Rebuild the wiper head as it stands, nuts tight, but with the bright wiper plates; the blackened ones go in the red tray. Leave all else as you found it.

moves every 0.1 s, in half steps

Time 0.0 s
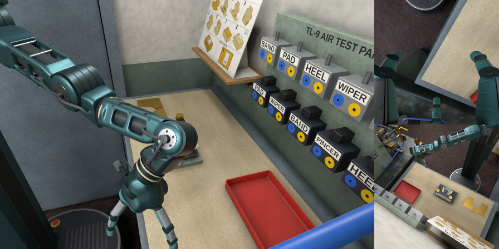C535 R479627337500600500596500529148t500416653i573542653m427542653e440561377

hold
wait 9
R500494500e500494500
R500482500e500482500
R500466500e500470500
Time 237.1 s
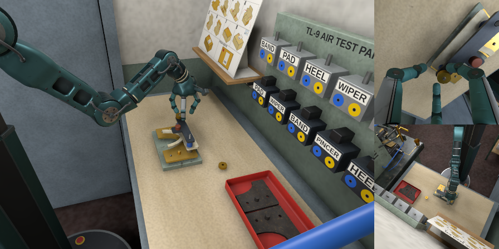C535 R497631464500600500411500455049t500468652i529517653m471517653e436597415

R430500484
R458500465i492495499
R517498474i496498499
R540500489
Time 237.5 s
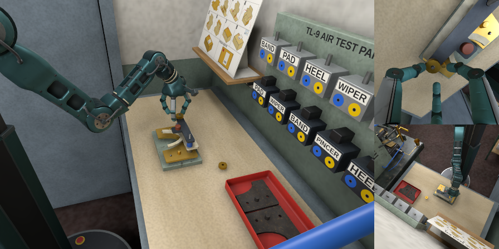C535 R490630461501600500411501455048t500466653i528516653m472516653e432601411

R527502495
Ri501500500
hold
hold
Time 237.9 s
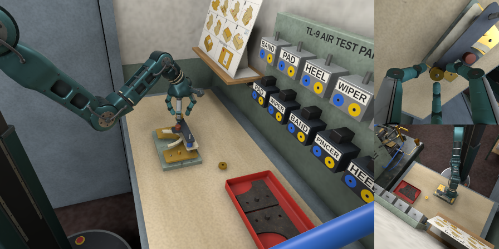C535 R494631460500600500411500455047t500468653i528516652m472516653e434600412

hold
hold
hold
hold
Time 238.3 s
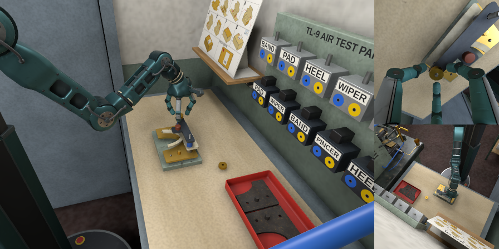C535 R494631460500600500411500455048t500468653i528516652m472516653e434600412

R498500473
R499500453
R525500486
R547500536
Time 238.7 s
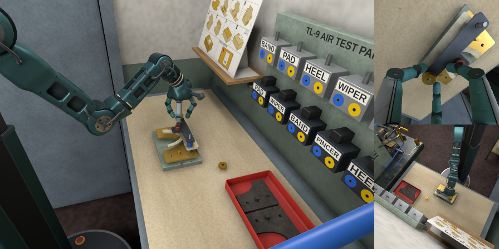C535 R495631455500600500411500455048t500468653i528516652m471517653e434601409

R517500565
R473502566m507496498
R439502519
R434498467i495497499m501500500
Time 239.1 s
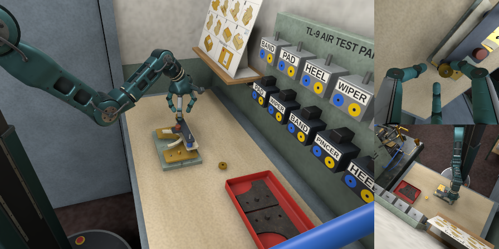C535 R493631465500600500411500455053t500468653i535520654m472516652e433599414

R476498439i492495498
R531500438i497498500
R565504475i499500500
R565502528t500505499
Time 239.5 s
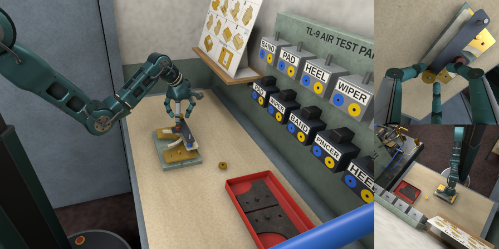C535 R495631456500600500411500455048t500467653i527516652m472516653e434601409

R519500561t500501500
R472498565m508495498
R435500520
R430500468m501499500
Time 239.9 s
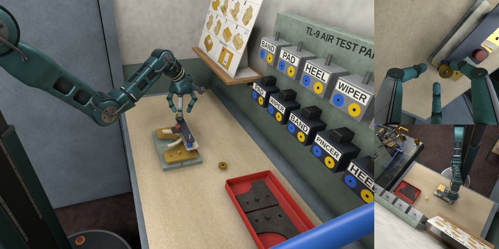C535 R493631465500600500411500455052t500468653i534520654m472516652e433599414

R476498439i493496498
R527498437i498499500
R540504473t500506498
R521504524t500507498
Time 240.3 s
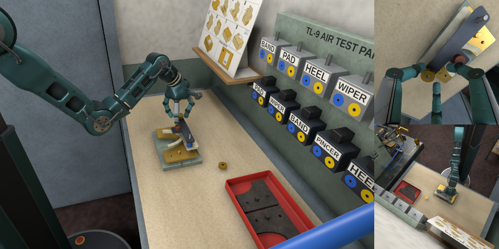C535 R493631456500600500411500455048t500467653i528516653m472516653e432602409

R505500533t500502500
Rt500499500
R498498504t500499500
hold
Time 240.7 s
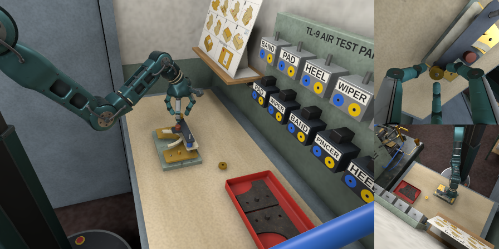C535 R493631461500600500411500455047t500468652i528516653m472516653e434600412

hold
hold
hold
hold
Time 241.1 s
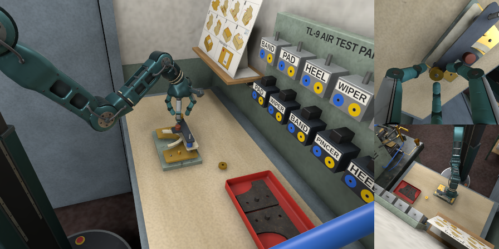C535 R494631460500600500411500455047t500468652i528516653m472516653e434600412

Rt500502500i497498500m503498500
Rt500505500i495497500m505497500
Rm505497500
R500500500t500505500i495497500m505497500
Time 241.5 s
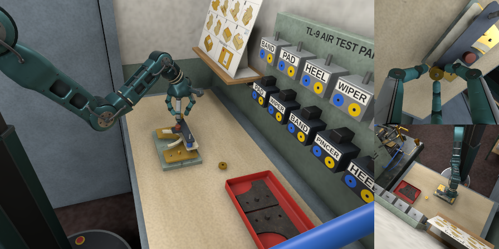C535 R494631460500600500411500455039t500472652i524514653m476514653e434600412

Rt500504500i495497500m505497500
Rt500504501i495497500m505497500
Rt500504500i495497499m505497499
Rt500505500i499500499m505497499
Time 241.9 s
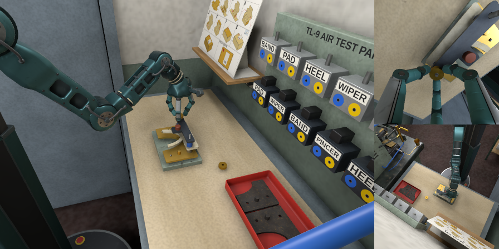C535 R494631460500600500411500455028t500477653i520512653m481511653e434600412

Rt500506499m501500499
Rt500509496i488493494m512493494
Rt500524487i468482479m531482479
Rt500536475i455474460m544475459
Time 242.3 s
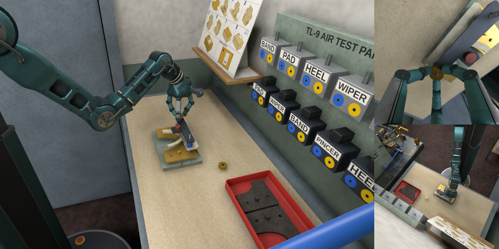C535 R494631460500600500411500455024t500480652i518511652m483510652e434600412

R500498500500506500500t500539471i454473454m546474453
R500498500500536500500i455474455
R500498500500568500500m545474454
R500498500500582500500i456475456
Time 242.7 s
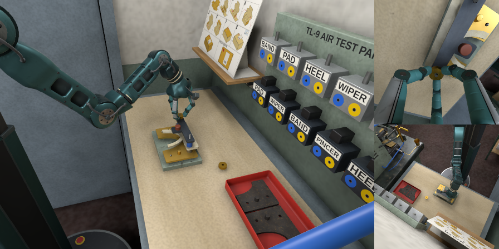C535 R493631460500600501401500487022t500480652i517510651m484509652e433600414

R502498499499586498500i456475456
R502498499499588498500
R502498499500584500500
R503498497500564500500i456475457m543475456
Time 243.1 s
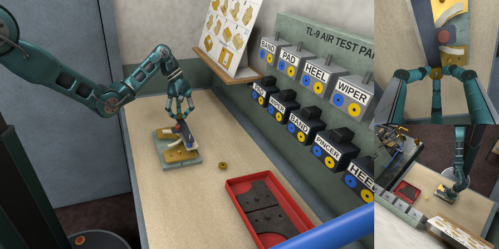C535 R494631461500600500411500546022t500479652i517510651m484509652e435595421

R503498497500542500500
R502496496500532500500
R502496496500530500500
R502498496500530500500
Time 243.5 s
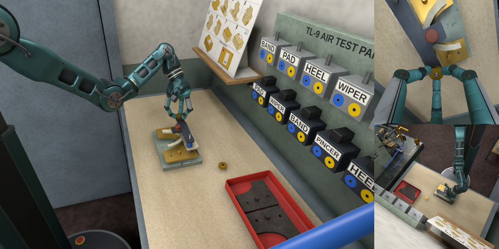C535 R494631461501600500425501566022t500479652i517510651m484509652e437591424

R502496496500528500500
R502496496501518502500
R502498496501508502500
hold
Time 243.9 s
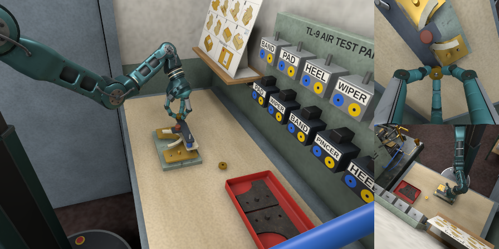C535 R494631461501600500431501573022t500479652i517510651m484509652e439589425

hold
R500500497500500500500
hold
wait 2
R500498497t500527485i470482479m530482478
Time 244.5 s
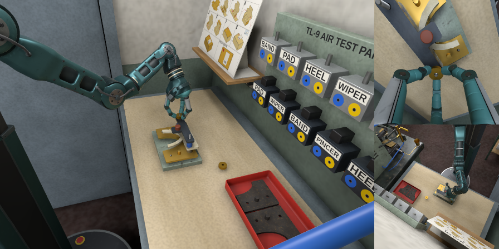C535 R494631461501600500431501572022t500479652i517510651m484509652e439590425

R502498496501500502500t500505498i494496498m506496498
R502498496501490502500t500499500i501500500m499500500
R502498496501476502500t500499500
R500500497500442500500t500499499i501500499m499500499
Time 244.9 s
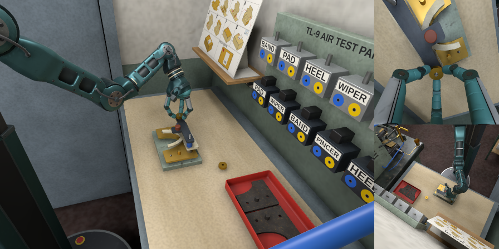C535 R494631461500600500421500562028t500477652i520511652m482511653e438591424

R500500497500410500500t500498499i501500499m499500499
R500500497500394500500t500495500i502501500m495503500
R499500498500392500500i504502500m494503500
R499502498500392500500t500498501m495503500
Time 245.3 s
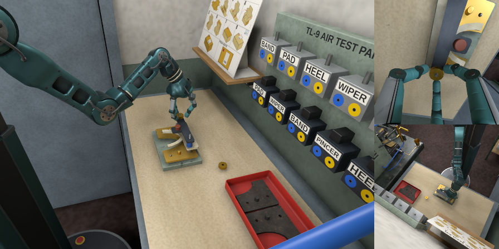C535 R494631460500600500401500488037t500472652i522513652m477513652e434598416

R500500500503400500500m498501500
R503500500502438499500t500501500
R502500499500478500500
R500500500
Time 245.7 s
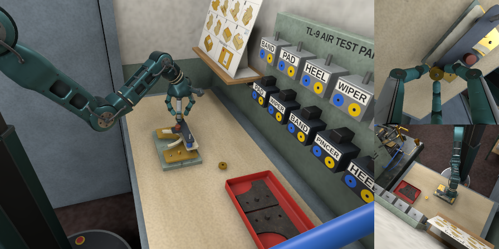C535 R494631460500600500412500452038t500473652i524514652m476514652e434601411

hold
Rt500503500i499499500m502499500
Rt500505500i497498500m504498500
Rt500505500
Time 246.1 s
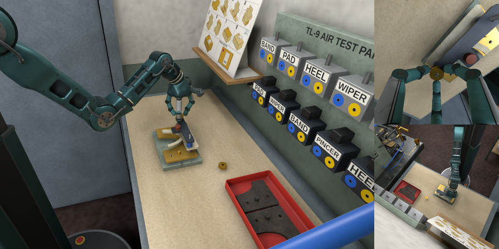C535 R494631460500600500412500452033t500476652i522513652m478513652e434600411

Rt500505500i497498500m504498500
Rt500501500i497498500m504498500
Rt500499499i497498500m504498500
Rt500499500i497498501m501500500
Rt500510496i491495496m510494495
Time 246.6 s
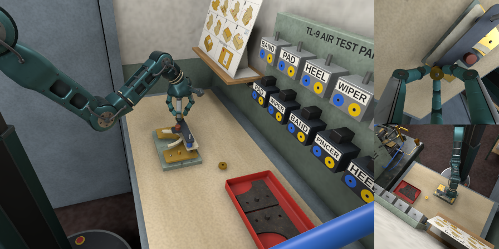C535 R494631460500600500412500452028t500477652i520511653m481511653e434600411

Rt500526487i472484481m529483480
Rt500532482i465480472m536479472
R499498498500506500500
R499498498500536500500t500532480i462478468m538478468
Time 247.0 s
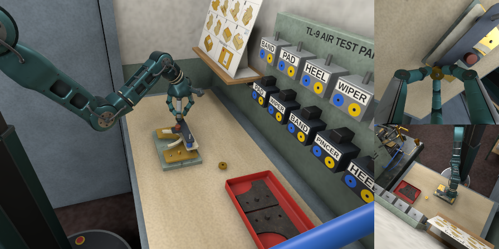C535 R494631461500600500412500453023t500480652i518510652m483510651e434600412

R499498498500570500500t500535476i459476462m541477463
R497498497500586500500t500538472i456475455m543475456
R496498501502586499500t500537473i457476457m545474455
R498498504499568498500t500536474i459477459
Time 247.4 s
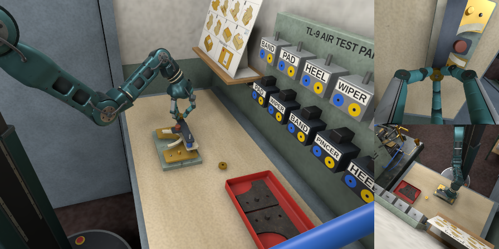C535 R494631460500600501400500507022t500482651i516509651m481511652e434598416

R498500501500494500500i459477459
hold
hold
Ri459478460m546474455
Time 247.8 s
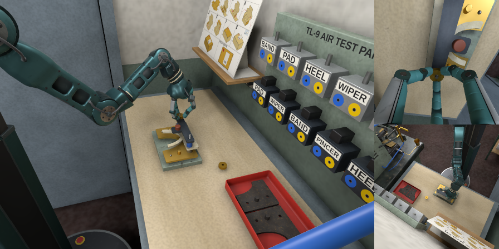C535 R494631460500600501400500504022t500482650i516509650m481511652e434598416

Ri459478460m546474455
Ri459478460m546474455
R497500503500518500500i459478460m546474455
R497500503500542500500i458478460m546474455
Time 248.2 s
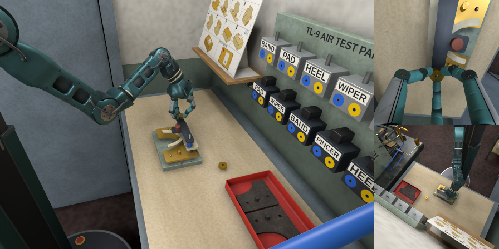C535 R494631460500600501401500514022t500482650i516509650m481511652e434598416

R497498503497536500500i458479460m546474455
R498498504497518500500i458479460
Ri459479460m547474454
Ri458479461m547474455
Ri458480460m547474454
Ri458480460m547474454
Rt499531479i463481468m543476463
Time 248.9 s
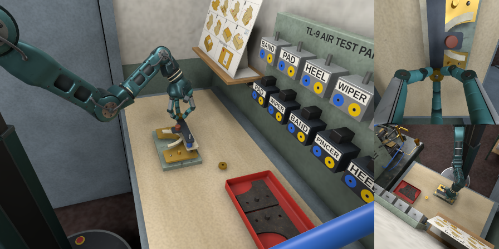C535 R494631459500600500403500524022t500482650i515509650m480511652e435596418

Rt500514493i482492490m521488489
Rt500499500i500500501m500500501
R498496504t500499500i501500500
R498494504500504500500t500499500i501500500m499500500
R500482503t500499499i500500499m499500499
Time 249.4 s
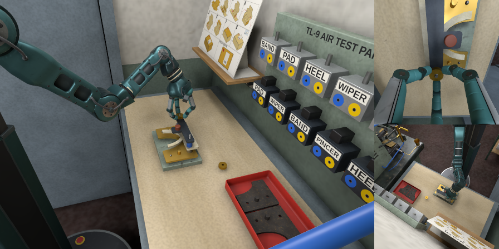C535 R494631460500600500403500525028t500479651i519511652m479512653e435596419

R500464500t500497499i503501499m497502499
R508446491t500490501i509505500m494504500
R520436477500500500500
R538462456t500493501
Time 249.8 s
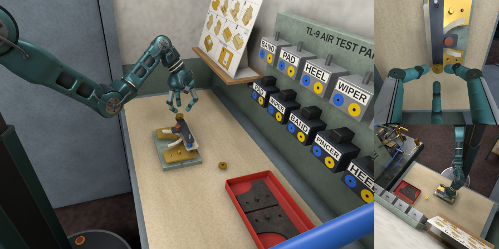C535 R496620458500600501403500526042t500471652i525514652m474515653e438593420

R554502437500498500500t500497501i503502501
R562530428
R563540426500498500500
R562542428
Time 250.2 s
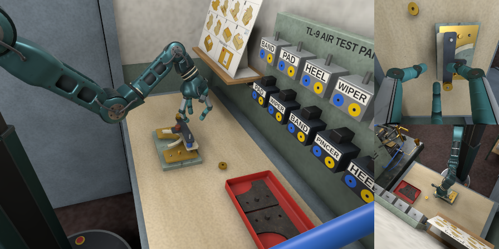C535 R509624443500600501403500525047t500468652i528516653m472516653e443594412

R560544429
R560544429500498500500
R560544429
R559540430
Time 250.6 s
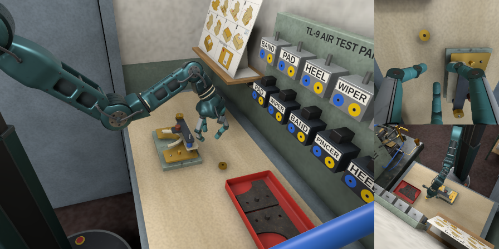C535 R522634428499600501403499524047t500468653i528516653m472516653e449594404

R555538436500498497500
R545530448
R532524461
R521520476
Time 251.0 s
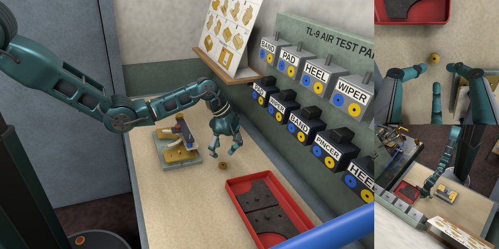C535 R532641416500600501403499523047t500468653i528516653m472516653e454592399

R511520488
R503514495
R500506497
hold
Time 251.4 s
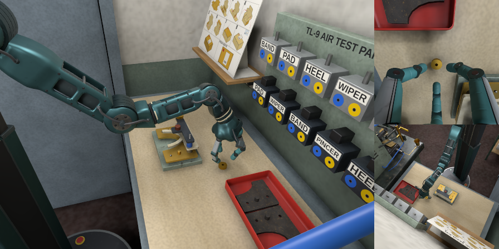C535 R534644414500600501403500523047t500468653i528516653m472516653e454592398

R500500500
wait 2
R500514500
R500528500
R500540500
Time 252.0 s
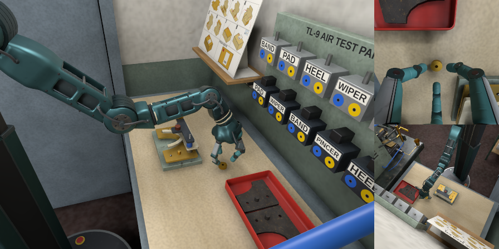C535 R534647414500600501403500523047t500468653i528516653m472516653e454592398

R500542500
R500536500
R500524500
R499512498
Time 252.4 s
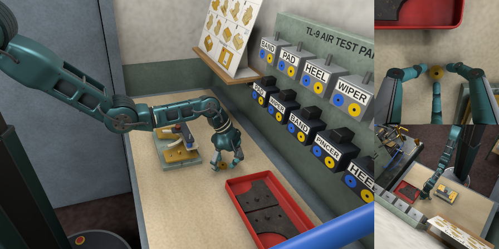C535 R534655414500600501403500523047t500468653i528516653m472516653e454592398

hold
hold
hold
hold
Rt500503500i497498500m503498500
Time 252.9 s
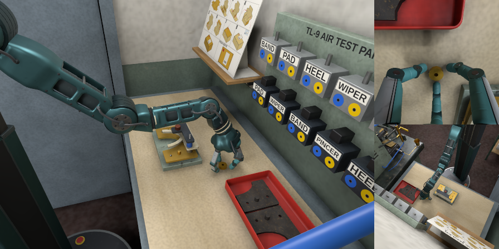C535 R534655414500600501403500523047t500468653i528516653m473516653e454592398

Rt500509500i493496500m508495500
Rt500502499i498499499m502499499
Rt500505498i493496497m507496497
Rt500504500i496498500m504498500
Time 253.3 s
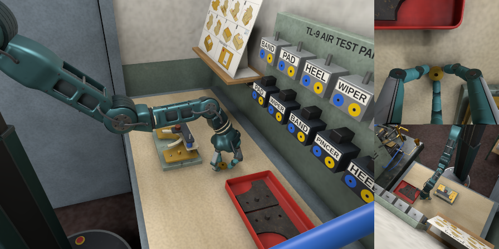C535 R534655414500600501403500523033t500475651i522512651m479512651e454592398

Rt500503501i498499501m503498501
Rt500503501i498499501m502499501
Rt500501500i499499500
Rt500504498i495497497m505497497
hold
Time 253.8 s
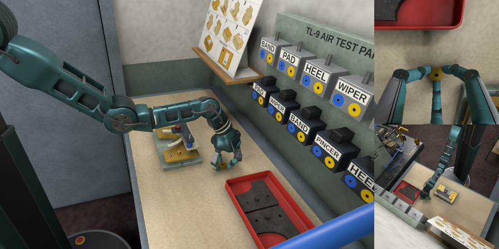C535 R534655414500600501403500523028t500477652i520511652m481511652e454592398

R500498500i495497498m505497497
R500480500t500505498i494497498m506496497
R498460501500498500500t500506498i493496497m507496497
R493436504500496500500
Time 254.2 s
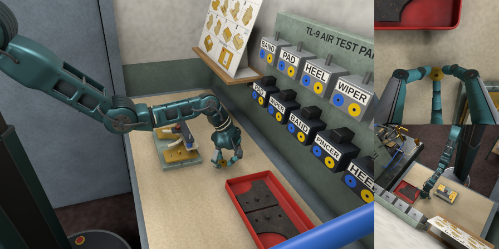C535 R534651414500600501403500522026t500478652i519511651m482510651e454592397

R481420509500492500500t500506497i492495496m508495496
R463416516500486500500t500507497i491495496m510494496
R446422523498478501500t500508496i489494495m511493495
R430432529498472501500
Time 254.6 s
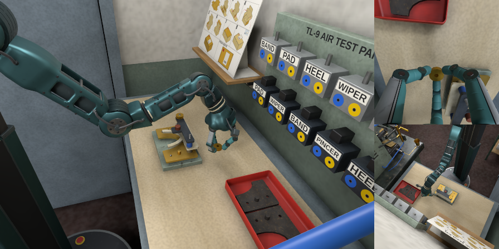C535 R526633417501600501401501512026t500478651i519511651m482510651e449596398

R421446534500468503500
R423460533500470503500t500508497
R431468531501472502500
R446480523501478502500
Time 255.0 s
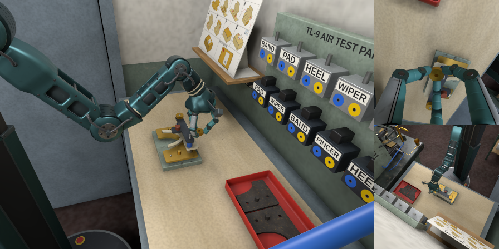C535 R510624424501600501401501490026t500479651i519511651m482510651e441601399

R461492516498484501500
R475508511500490503500
R488520508
R494516502500498500500
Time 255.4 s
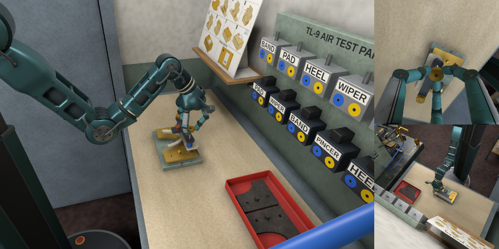C535 R504625427500600501402500482026t500479651i519511651m482510651e437603399

R500506500500498500500
hold
hold
hold
R500500500
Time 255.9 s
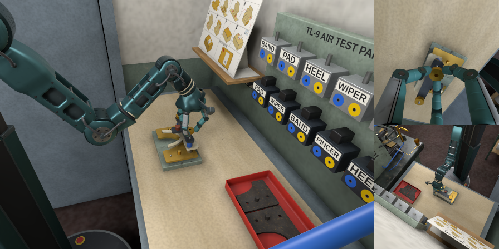C535 R504625427500600501402500481026t500479651i519511651m482510651e437603399

R499502498
R499506498
R502506499
R500508500
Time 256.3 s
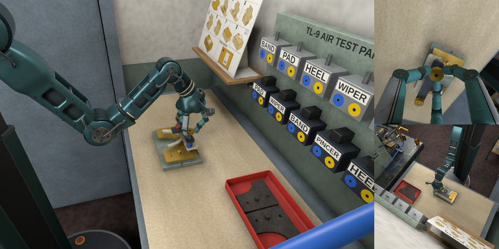C535 R504627427500600501402500481026t500479651i519511651m482510651e436604398

R500510500
R500510500
R500506500
hold
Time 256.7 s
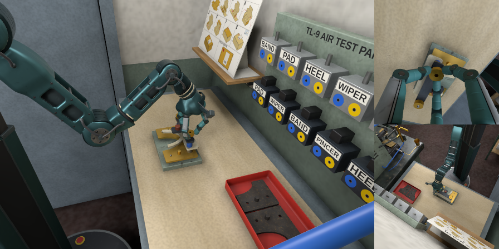C535 R504628427500600501402500481026t500479651i519511651m482510651e436604398

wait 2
R500506500
R500512500
R499512498
R500508500500508500500
